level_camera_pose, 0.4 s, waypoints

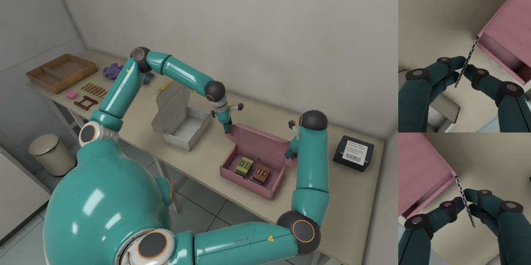R 300 679 514, 8 96 25, 94 -16 31, 0, tips 0 -7 145, 12 5 146, -12 11 147. L 63 673 675, 21 96 18, 4 17 -98, 0, tips 0 6 144, 12 -6 146, -12 -13 147. Base. Camera 855, -7 71 70, 100 10 0
R575670378508596525594484531000t500500500i500500500m500500500 L516668419521596518504517402000t500500500i500500500m500500500 B500500500

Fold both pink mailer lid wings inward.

R571670377512596526599487500000t500521488i500487493m500478490 L515668415520596521533514407000t500480488i500515492m500519491
